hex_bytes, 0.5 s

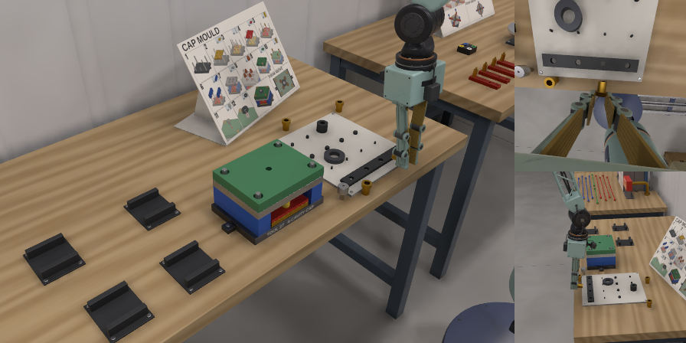R 377 723 1038, 8 99 -10, 80 0 61, 23. Camera 780, 0 60 80, 100 0 0

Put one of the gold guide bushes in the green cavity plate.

8ED65A66686857B9BBFFB
